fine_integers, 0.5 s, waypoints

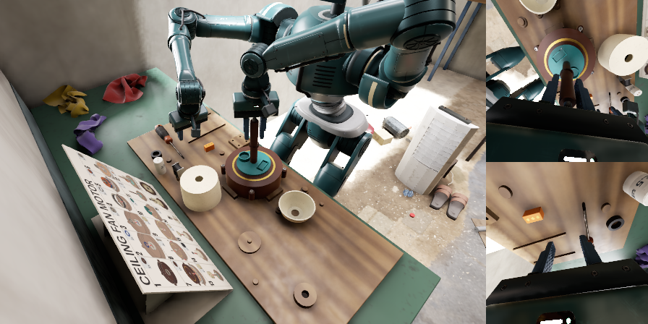R 459 -204 908, -5 -37 -93, 99 -14 0, 48. L 385 42 1013, 1 -1 -100, 81 -58 2, 30. Base. Camera 784 460 1485, -46 -54 -71, -75 66 -1
45854,-20392,90756,21594,18840,-4168,4789,38459,4223,101292,27795,14264,39,3048,0,0,0

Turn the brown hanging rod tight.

45866,-20374,90775,21595,18839,-4166,4789,38474,4286,101275,21225,22955,-51,3048,6,-8,0
